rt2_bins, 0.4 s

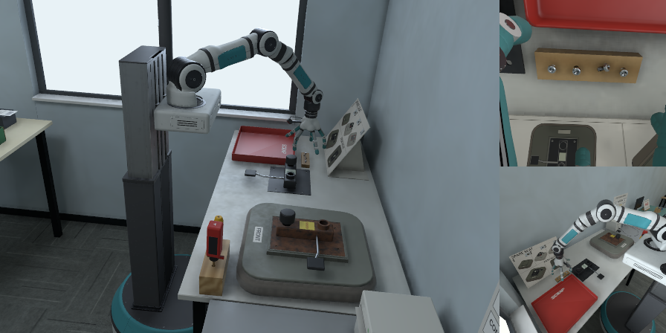R 570 411 95, 0 0 -100, 79 61 0, 146, tips 0 -77 147, 113 -37 129, 48 67 147, -48 67 147, -113 -37 129. Base. Camera 393 -1548 948, -4 89 -45, 100 8 5

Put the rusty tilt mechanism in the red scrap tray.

0 124 56 151 128 128 149 62 128 132 128 128 128 128 122 119 128 134 119 128 128 128 128 128 128 128
